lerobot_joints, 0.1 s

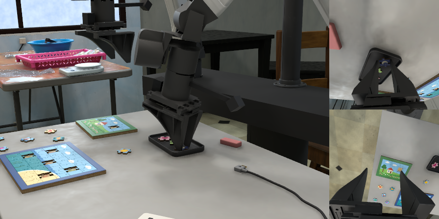R joints 16 22 80 78 92 16, 376 -203 965, 1 -3 -100, 1 100 -3, 75. L joints 28 33 97 37 80 -40, 417 104 817, 9 -25 -96, 94 35 0, 28. Camera 944 771 1108, -57 -79 -25, -81 59 -3
{"right_j1.pos": 15.8, "right_j2.pos": 22.5, "right_j3.pos": 80.1, "right_j4.pos": 77.5, "right_j5.pos": 91.9, "right_j6.pos": 16.5, "right_grip.pos": 100, "left_j1.pos": 28.4, "left_j2.pos": 33.4, "left_j3.pos": 97.4, "left_j4.pos": 37.3, "left_j5.pos": 79.8, "left_j6.pos": -40.0, "left_grip.pos": 37}

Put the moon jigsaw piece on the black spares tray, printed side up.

{"right_j1.pos": 15.8, "right_j2.pos": 22.5, "right_j3.pos": 80.1, "right_j4.pos": 77.5, "right_j5.pos": 91.9, "right_j6.pos": 16.5, "right_grip.pos": 100, "left_j1.pos": 28.4, "left_j2.pos": 33.4, "left_j3.pos": 97.3, "left_j4.pos": 37.8, "left_j5.pos": 79.8, "left_j6.pos": -40.0, "left_grip.pos": 50}
